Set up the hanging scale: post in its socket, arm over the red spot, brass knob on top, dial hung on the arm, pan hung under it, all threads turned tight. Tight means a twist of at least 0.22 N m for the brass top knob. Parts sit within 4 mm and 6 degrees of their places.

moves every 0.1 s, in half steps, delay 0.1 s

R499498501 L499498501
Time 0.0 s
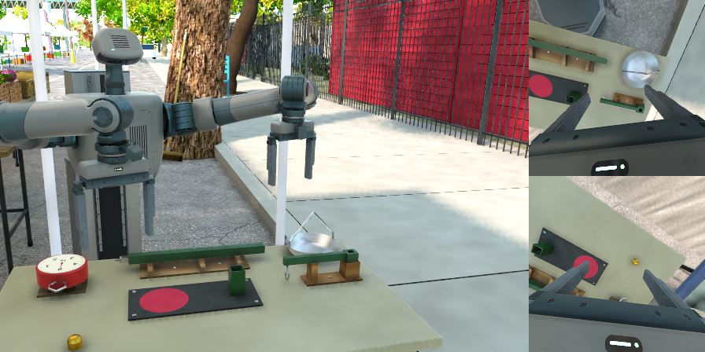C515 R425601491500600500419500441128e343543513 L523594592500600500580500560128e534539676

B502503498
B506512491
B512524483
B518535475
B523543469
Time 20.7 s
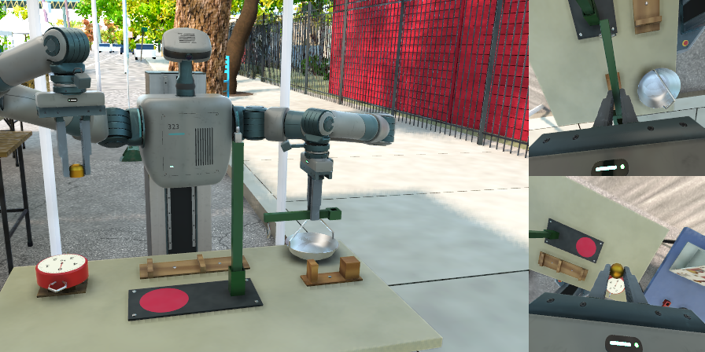C515 R401568505500600500413500451031e331528546 L533607567500600500476500597015e593557628

L410390485e453420429
L410390485e448404436
L410390485e443404439
L410390487e439398448
L412390488e434394455
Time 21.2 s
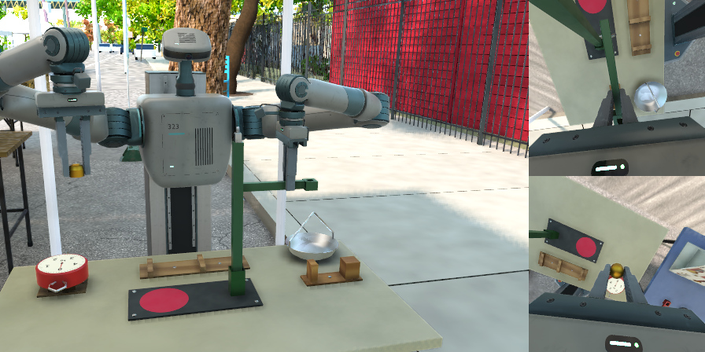C515 R401568505500600500413500451031e331528546 L517587564500600500476500597015e582539615

L412390486e430402456
L412390486e425406458
L412390488e419398469
L412390488e416398474
L412390488e414410474
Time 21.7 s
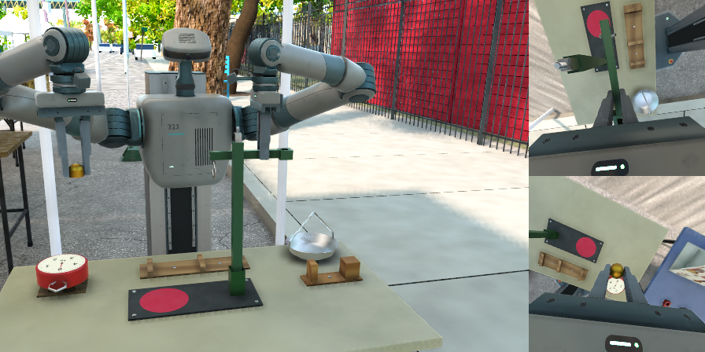C515 R401568504500600500413500451031e331528546 L499565561500600500476500597015e567517608

L412390488e410410481
L412392486e403408487
L414394480e400416486
L417404464e392424484
L422422441e387438478
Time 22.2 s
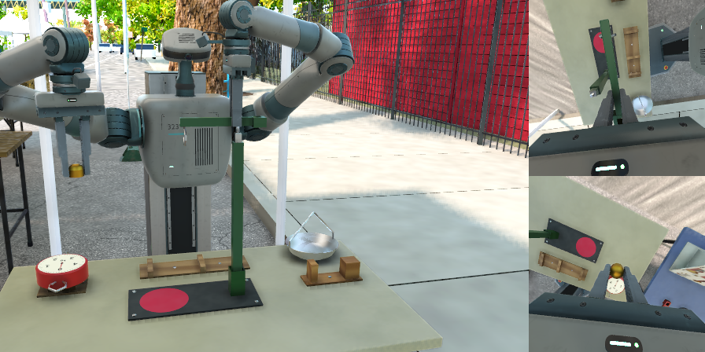C515 R401568505500600500413500451031e331528546 L481544557500600501476499597015e547499605

L440454417e394468464
L456486403e408498451
L476514422
L489532453
L498528480
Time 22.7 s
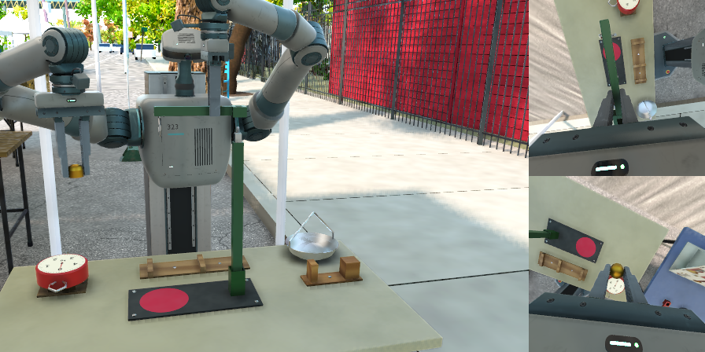C515 R401568504500600500413500451031e331528546 L472541541500600501476499597015e531497598

hold
hold
hold
L501498502
hold
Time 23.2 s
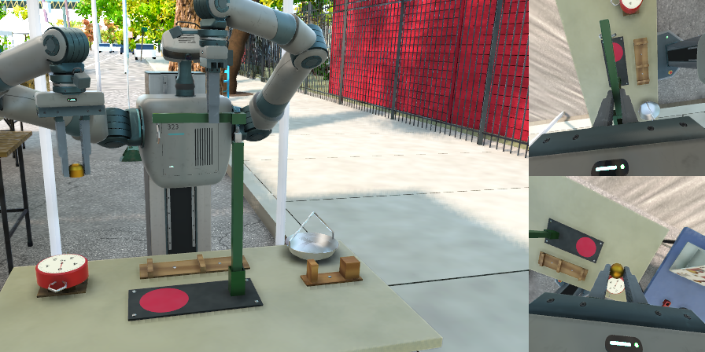C515 R401568505501600500413500451031e331528546 L471543540500600500476500597015e531498597

hold
hold
L505496506
hold
hold
hold
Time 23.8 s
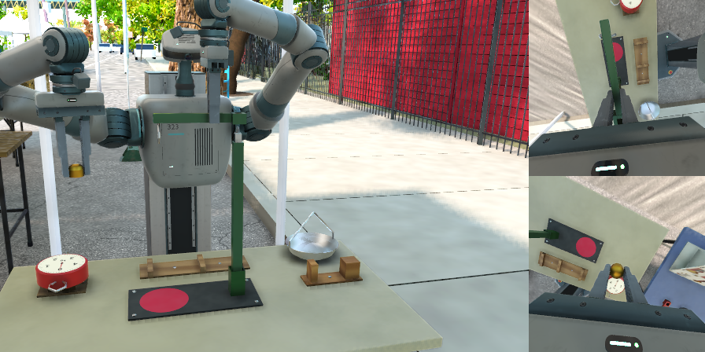C515 R401568505500600500413500451031e331528546 L472543540500600500476500597015e532498597

hold
L501506504
L500516506
L500522506
L501522504
L501522504
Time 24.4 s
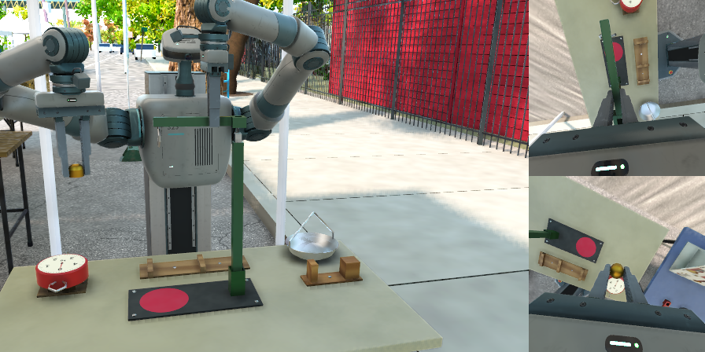C515 R401568504500600500413500451031e331528546 L472546540500600500476500597015e533499597

L501522502
L499522504
L499522504
L501522504
L501520502
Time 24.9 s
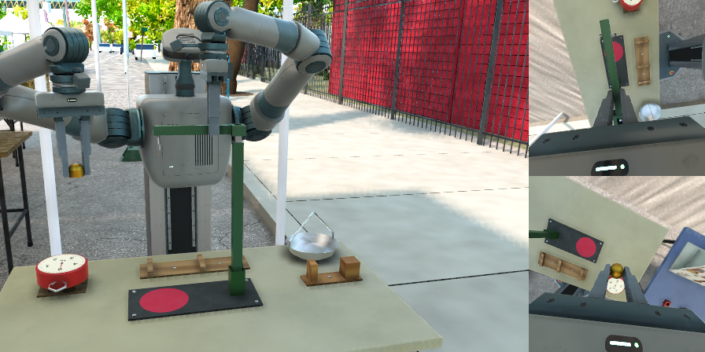C515 R401568504500600500413500451031e331528546 L472552540500600500476500597015e535501596

L501520502
L501516502
L501512502
hold
hold
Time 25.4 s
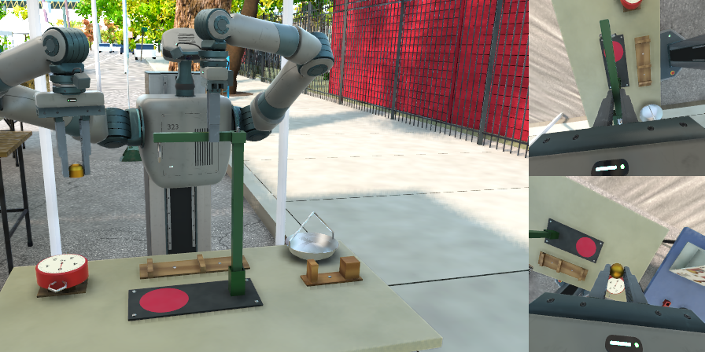C515 R401568505500600500413500451031e331528546 L472555540500600500476500597015e536503595

hold
hold
L501500504500500500523
hold
hold
hold
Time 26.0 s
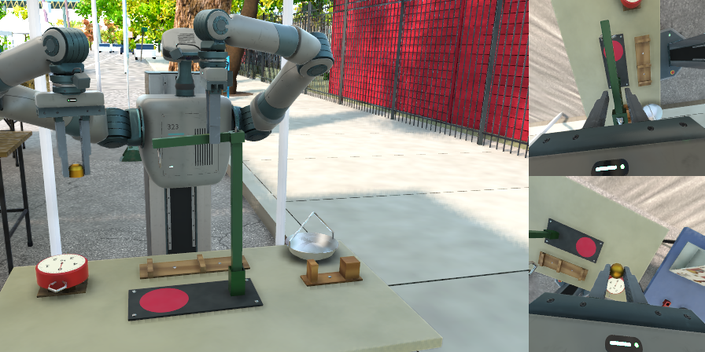C515 R401568504500600500413500451031e331528546 L472555540501600500476500597038e535503595

R508490509500496500500 L501486502
R519478518500490500500 L501468502
R539460531499482502500e530466497 L508444507
R559440547499472502500e544444501 L523422513499498502500
R576424559499464502500e556434500 L550424528500496500500
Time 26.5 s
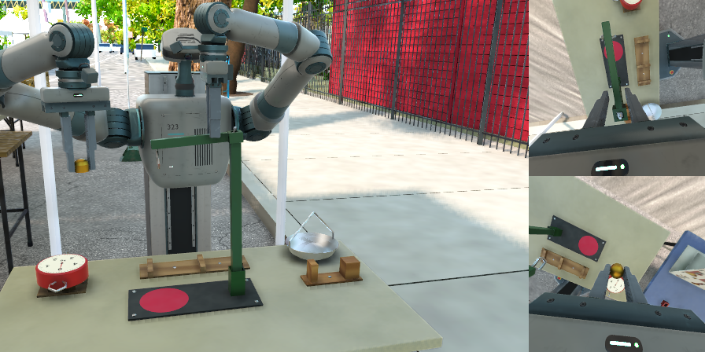C515 R406563508500600500417500444031e335523545 L473548541500600500476500597038e535500596

R586414568500458500500e565436499 L583448544500494500500
R589410571500456500500e572440497 L608476556500490500500e586494560
R591410572500456500500e578444497 L623494563500490500500e603504567
R595412571500456500500e584444498 L629502564500488500500e608512572
R598420570500458500500e592446499 L629504564500490500500e605520574
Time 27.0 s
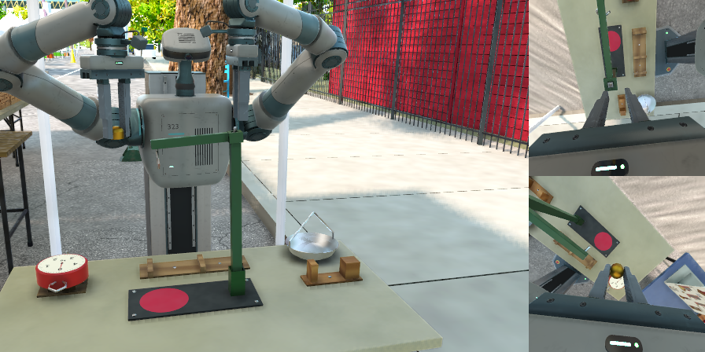C515 R423546521500600500437500422031e349510546 L493542550500600500470500595038e551498609

R605430566500464500500e601450499 L629510564498488501500e604526578
R615442562500470500500e609454500 L628518562496488501500e604534584
R625456557500476500500e615460499 L627530557491486501500e605544588
R630470552500482500500e620466503 L622542552489486503500e604554592
R634486547e622474504 L618556546484484505497e602564598
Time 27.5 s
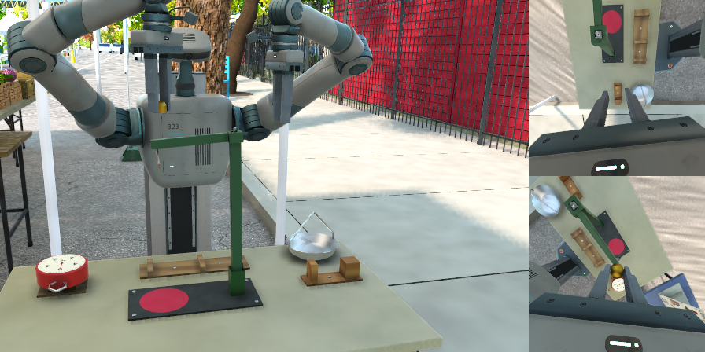C515 R447535533499600500455499411031e370501546 L519547562499600495462504592038e573505627

R636496541e625482507 L611568542479484506500
R637502538e626486511 L604578536475484507500
R637504538e629490516 L597588532473484506500
R626512534e619498515 L591596525470482508500
R608528531e600508509 L585602522469482507500
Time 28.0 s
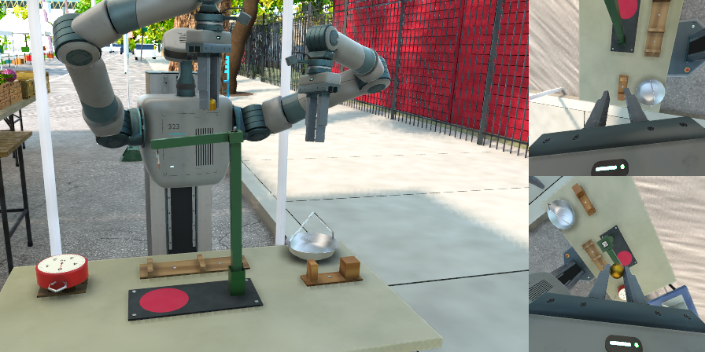C515 R475535541499600500457500410031e396497549 L541563569495597478451517585035e592522649

R577540521e568516502 L584604519466482508497
R542548513 L580602518464482508497
R517540507 L580602518464482508500
R501524502 L582602519464482508500
L584602519466482508500
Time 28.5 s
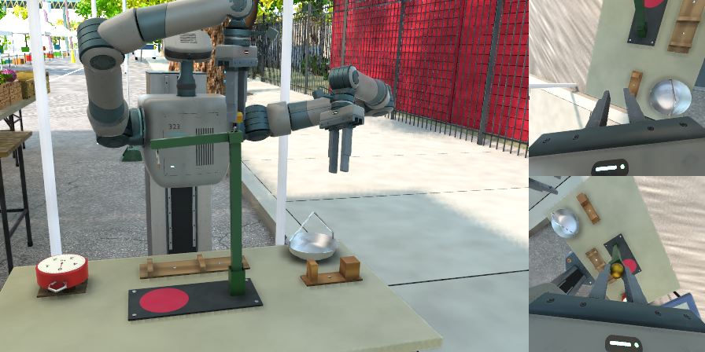C515 R485544543499600500457499410031e404500548 L558585572494589454439533572032e602545675

L586602520466482508500
L583598521466484508497
L580596520467484507500
L569582519471486506500
L556566515475488505500
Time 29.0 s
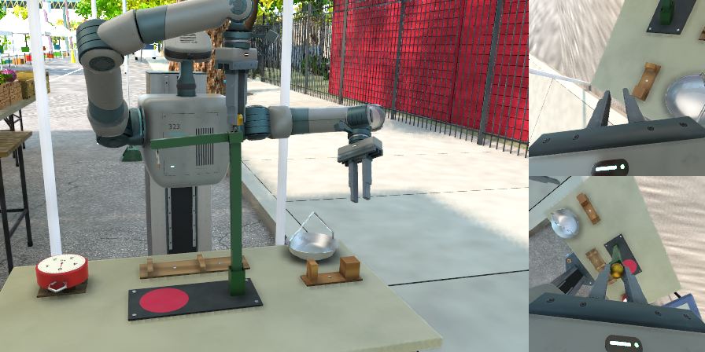C515 R485544543499600500457500410031e403500548 L575605575495576435429544556029e600561701

L538542512482492503500
hold
L507508504
hold
hold
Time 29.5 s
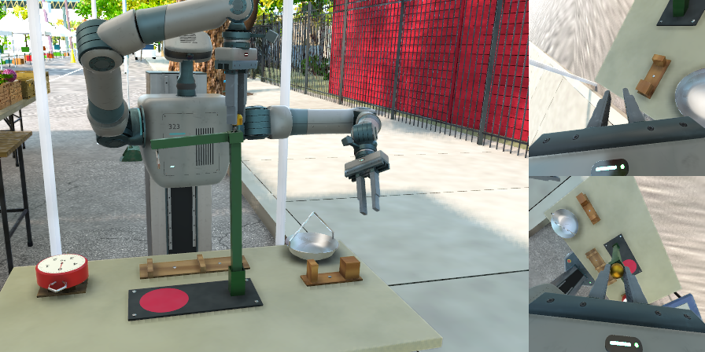C515 R485544543499600500457500410031e403500548 L580611577496570429427547550029e597564708

hold
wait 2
L496496499
R493498502 L492496498
hold
hold
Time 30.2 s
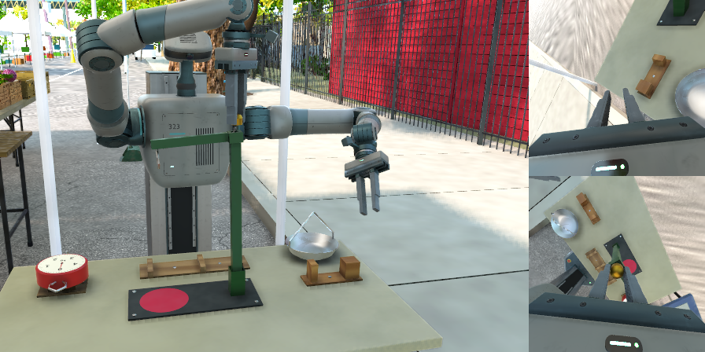C515 R485544543499600500457500410031e403500548 L580611576497570429427547550029e598564708

hold
hold
R498500501501500498500
R496504501501500496500
R496510501502500494500
R496512501
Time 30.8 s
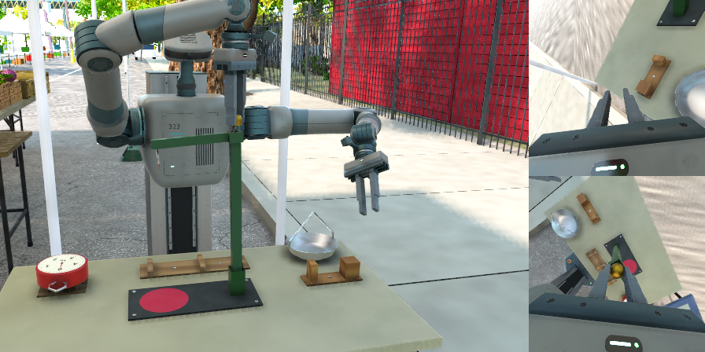C515 R485545543501600500457501410031e402501547 L579611576496570429427547550029e598564708

R496514501
R497514503502506499500
R497508503502544501500
R498504501502588501500e497476516
R498500501502622501500
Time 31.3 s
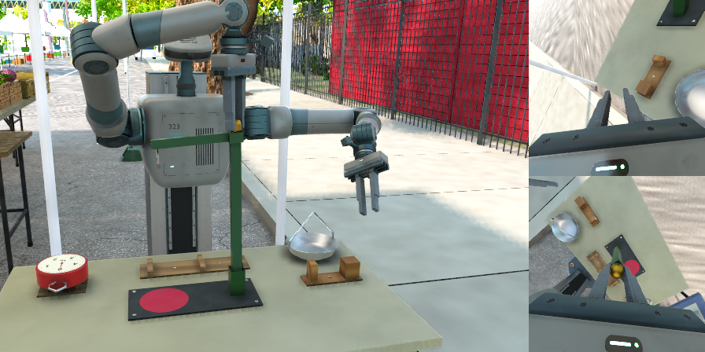C515 R485548543502600501433502425031e401501547 L579611576496570429427547550029e598564708

R498500501502638501500e496458532
R498500501504642501500
R498500501504644501500e501456538 L498498499
R498500501504646501500
R498500501504646501500
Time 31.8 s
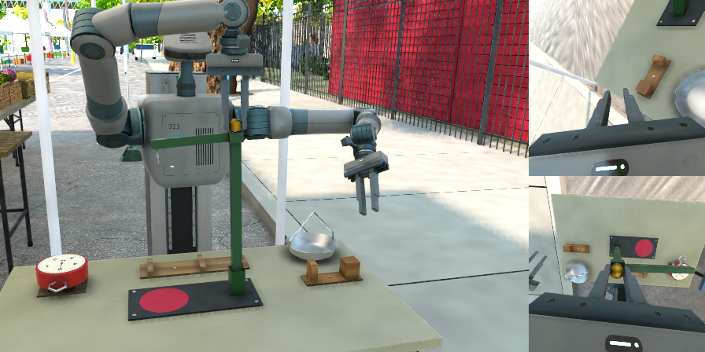C515 R485548543502600501400502505031e399492554 L579611576496570429427547550029e598564708

R498500501504646501500e508458542
R498500501504646501500
R498500501503646503500e514456550
R496500501503644503500
R496500501503644503500e521458554
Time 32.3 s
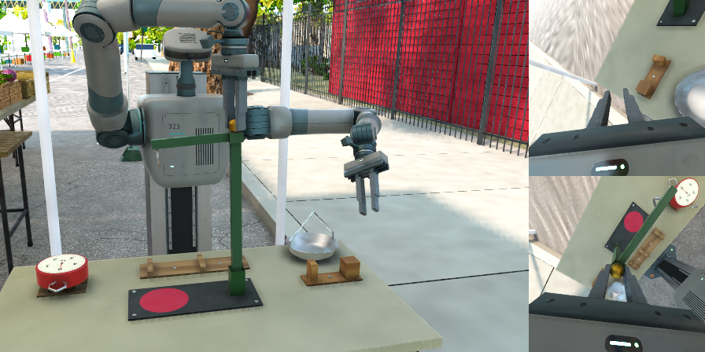C515 R485548543503600501452500588031e400483563 L579611576497570429427547550029e598564708

R496500501503644503500
R496500501503646503500e528462559
R496500501503646503500
R496500501504646501500e535466563
R496500501504644501500
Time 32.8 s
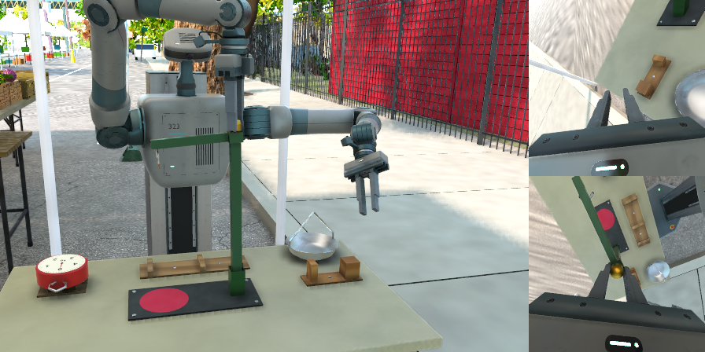C515 R485548543502600501550498587031e404475575 L579611576497570429427547550029e598564708

R496500501504644501500e542472567
R496500501504644501500
R498500501504642501500e538484547
R498500501504638501500e524494524
R496500501504634501500e513500506
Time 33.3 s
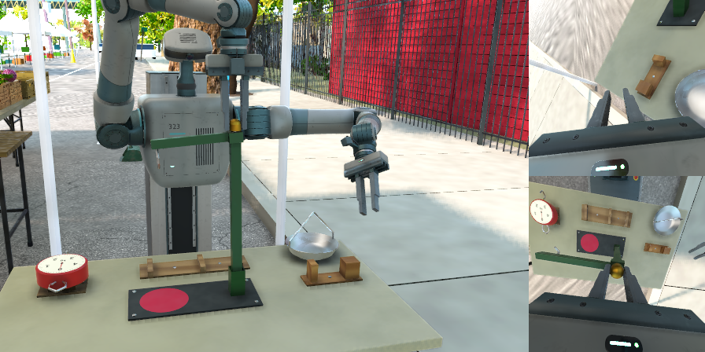C515 R485548543502600501600498505031e410470587 L580611576497570429427547550029e598564708

R496500501504632501500e507504498
R497500503504632501500e504504493
R497500503504632501500e504504493
R497500503504632501500e507502498
R497500503504632501500e508502500
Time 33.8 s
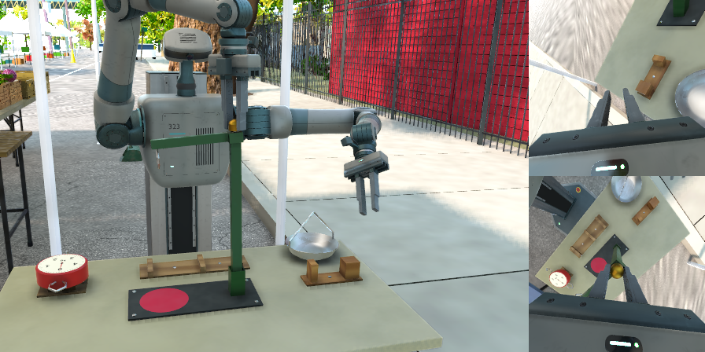C515 R484548543502600500564499423031e410469587 L579611576497570429427547550029e598564708

R497500503504620501500
R498500501504582501500
R498500501502544501500
hold
hold
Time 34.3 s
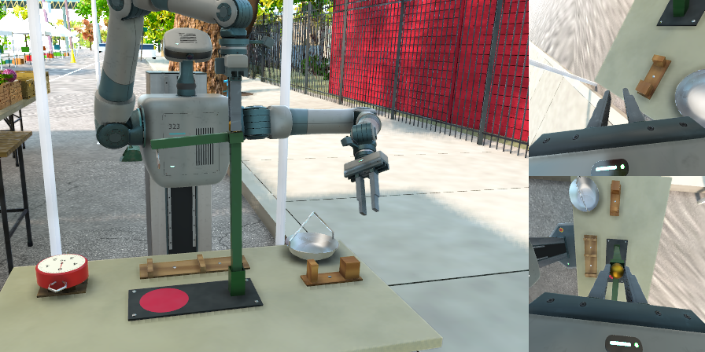C515 R485548543502600500514500401031e412469590 L579611576497570429427547550029e598564708

hold
R495500503502500501515
hold
hold
R498498501500468500500e483512466
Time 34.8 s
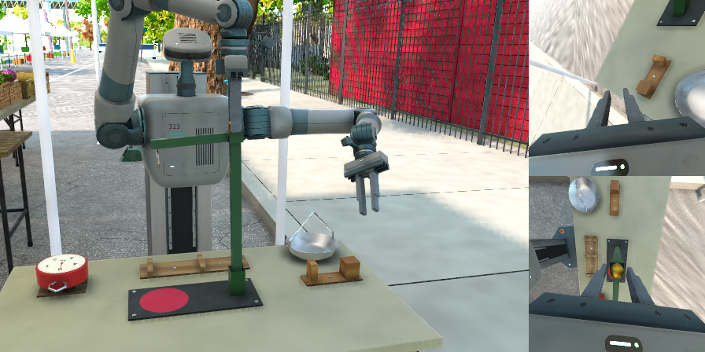C515 R484548543502600501514501401046e412469590 L580611576496570429427547550029e598564708

R498498501499424498500
R498498501499384498500
R496496499499366498500
R496496501497358497500
R498496501497356497500
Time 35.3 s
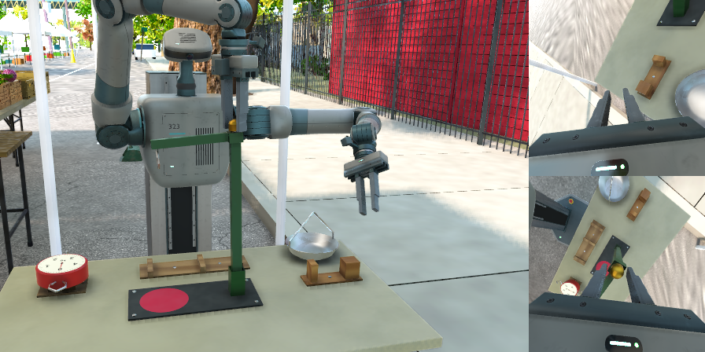C515 R484548543502600501576500435046e405474577 L579611576497570429427547550029e598564708

R498496501497356497500e479538437
R498498501498356499500
R498498501498356499500
R498498501499356498500
R496498501499356498500e490546445
